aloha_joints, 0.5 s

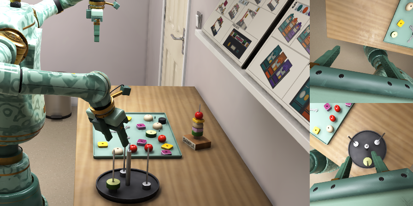R joints 69 99 -70 111 -91 70 -59, 397 -453 169, 33 33 -89, 72 -69 1, 53. L joints 108 75 -76 124 163 -142 107, 347 342 303, 0 0 -100, 0 -100 0, 110. Torso joints 355. Base. Camera 312 -1795 771, 13 93 -34, 99 -12 5
[1.892, 1.313, -1.320, 2.160, 2.850, -2.474, 1.875, 1.00, 1.205, 1.723, -1.226, 1.932, -1.595, 1.219, -1.022, 0.48, 0.355, 0.000, 0.000, 0.000]

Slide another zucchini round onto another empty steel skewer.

[1.892, 1.314, -1.319, 2.160, 2.850, -2.474, 1.874, 1.00, 1.212, 1.454, -1.121, 2.064, -1.891, 1.314, -0.602, 0.48, 0.355, 0.000, 0.000, 0.000]
